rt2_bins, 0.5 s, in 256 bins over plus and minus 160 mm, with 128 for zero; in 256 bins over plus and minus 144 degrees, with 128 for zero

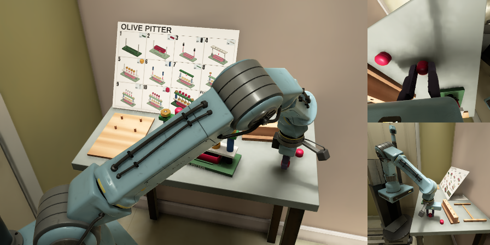R 633 -107 30, 0 0 -100, -92 -40 0, 22. Base. Camera -27 -457 736, 50 60 -62, 75 -66 -3

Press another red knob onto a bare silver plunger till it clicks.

0 100 167 199 128 128 128 220 128 128 128
